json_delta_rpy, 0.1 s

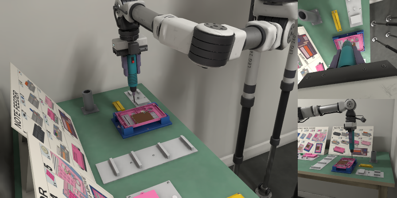R 617 -268 191, 0 -1 -100, -99 11 0, 35. Base. Camera 1020 557 581, -43 -76 -48, -86 51 -5

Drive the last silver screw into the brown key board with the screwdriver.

{"arm": {"position": {"x": -4.2, "y": 22.7, "z": -0.3}, "grip": 0.23}}
